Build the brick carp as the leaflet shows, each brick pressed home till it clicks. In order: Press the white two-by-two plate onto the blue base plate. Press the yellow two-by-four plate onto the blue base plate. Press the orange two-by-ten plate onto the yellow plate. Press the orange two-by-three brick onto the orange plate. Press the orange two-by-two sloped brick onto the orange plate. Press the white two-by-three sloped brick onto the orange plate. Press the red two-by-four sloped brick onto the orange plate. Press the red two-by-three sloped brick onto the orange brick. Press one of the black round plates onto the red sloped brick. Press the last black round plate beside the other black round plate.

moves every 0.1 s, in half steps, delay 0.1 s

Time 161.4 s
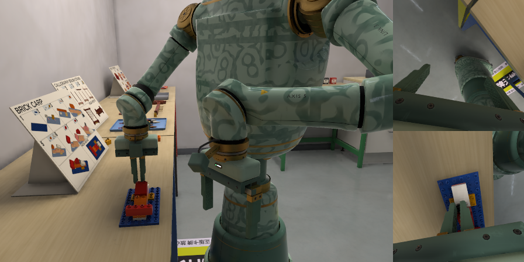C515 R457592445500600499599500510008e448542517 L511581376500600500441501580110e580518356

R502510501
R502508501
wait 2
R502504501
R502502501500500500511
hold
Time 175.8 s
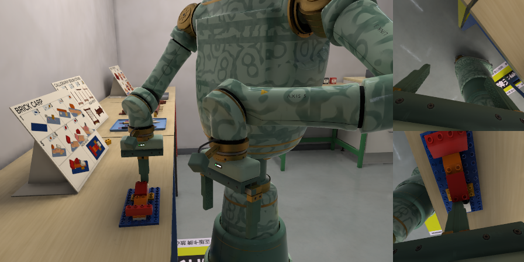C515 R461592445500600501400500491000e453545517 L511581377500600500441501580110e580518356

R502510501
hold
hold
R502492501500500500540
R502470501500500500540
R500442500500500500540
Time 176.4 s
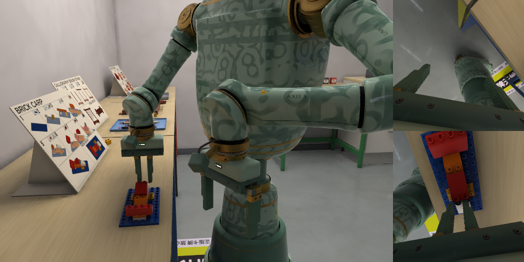C515 R461589445500600500400500491040e452544517 L511581376500600500441500580110e580518356

R502426501500500500530
R502428501e463468484
R499442502e467468485
R500460500e475474487
R500474500e482480490
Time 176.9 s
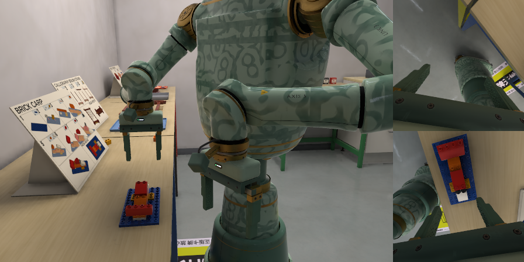C515 R461573445500600500400500491070e443536513 L511581376500600500441501580110e580518356

R499488502e491490496
Re497496498
R502498501
hold
hold
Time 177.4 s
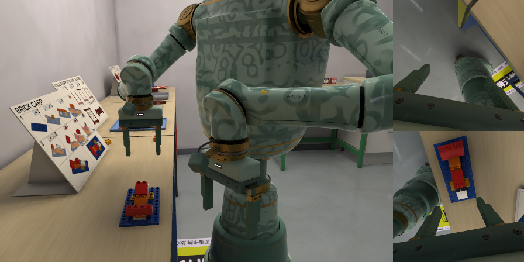C515 R461571446500600500400500491070e441535513 L511581376500600500441501580110e580518356

R500500500
hold
hold
hold
hold
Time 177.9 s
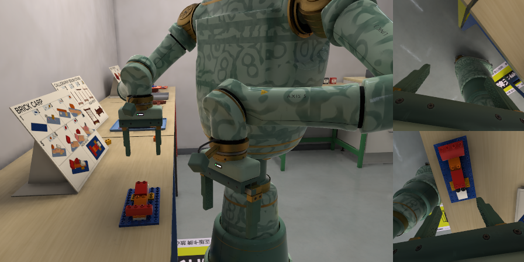C515 R461572446500600500400500491070e441535513 L511581376500600500441501580110e580518356

hold
hold
hold
hold
hold
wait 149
done
